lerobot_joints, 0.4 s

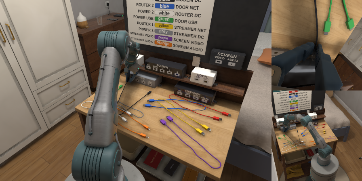R joints -16 45 73 14 53 17, 699 239 29, 10 23 -97, 14 96 24, 10. Torso joints 22. Base. Camera -217 -268 645, 74 37 -56, 42 -91 -5
{"j1.pos": -15.8, "j2.pos": 45.4, "j3.pos": 72.6, "j4.pos": 13.8, "j5.pos": 53.2, "j6.pos": 17.4, "grip.pos": 11, "t1.pos": 22.2, "forward.pos": 0.0, "left.pos": 0.0, "turn_left.pos": 0.0}

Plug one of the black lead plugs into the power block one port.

{"j1.pos": -15.6, "j2.pos": 46.7, "j3.pos": 70.2, "j4.pos": 13.7, "j5.pos": 54.0, "j6.pos": 17.3, "grip.pos": 6, "t1.pos": 22.2, "forward.pos": 0.1, "left.pos": -0.1, "turn_left.pos": 0.0}
